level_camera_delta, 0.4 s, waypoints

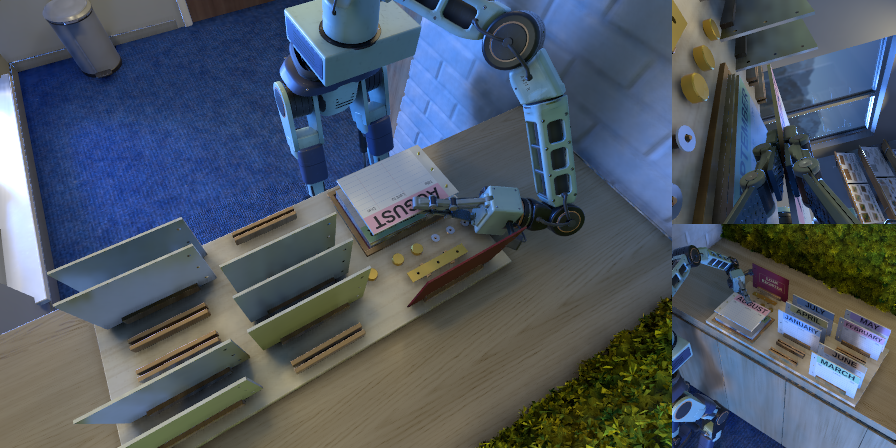R 191 604 384, -100 0 7, 0 -100 0, 3. Base. Camera 687, 2 87 49, 100 -3 0

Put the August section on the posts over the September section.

R500510500500500492497 B500500500
